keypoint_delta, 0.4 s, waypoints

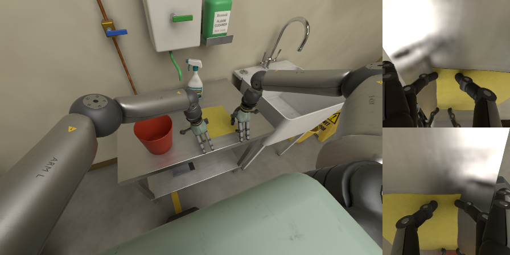R 260 615 494, -9 100 1, 30 3 -95, 33, tips 0 -26 144, 23 98 133, 0 24 145, -23 103 129. L 61 615 429, 25 96 11, -29 -3 96, 33, tips 0 27 145, 23 -100 131, 0 -24 145, -23 -101 131. Camera 632, 0 78 62, 100 0 0

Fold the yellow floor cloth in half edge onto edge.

R501508501506501481494500518t500508498i500496504m500489498r500494505 L499509502501500493496499507t500495499i500501500m500506500r500501500
